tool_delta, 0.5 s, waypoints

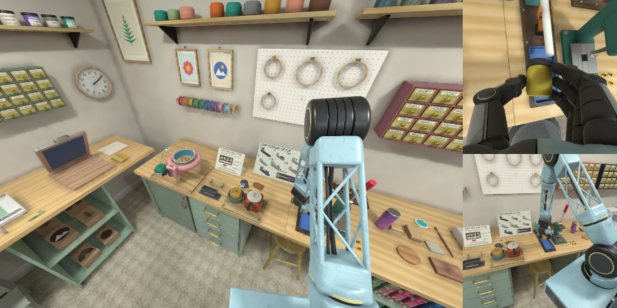R 457 825 577, 41 85 33, 82 -18 -55, 46, tips 0 -36 175, 30 29 178, 0 33 178, -30 26 177. Base. Camera 968, 0 59 81, 100 0 0

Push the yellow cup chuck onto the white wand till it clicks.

R508527510517519499485t500528491i500486496m500485496r500486496 B500500500
